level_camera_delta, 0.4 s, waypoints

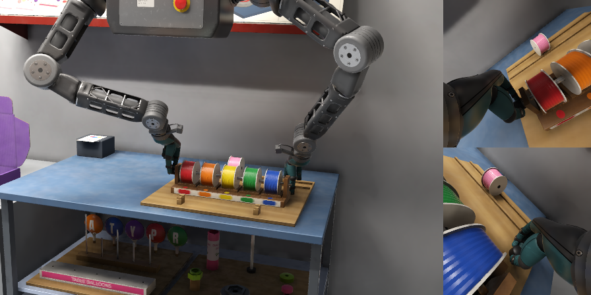R 246 514 1647, 0 100 0, -4 0 100, 18, tips 15 31 124, 24 64 125, 6 65 125, -10 40 65. L -150 465 1673, 0 100 0, -29 0 -96, 10, tips 16 -28 124, 16 -62 125, 7 -45 63, -10 -43 55. Base. Camera 544, 1 23 97, 100 -3 0

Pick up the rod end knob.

R500500500500500500484t501519494i499491498m500491497r500500496 L504501498500500500490t505467487i506531484r500501501 B500500500
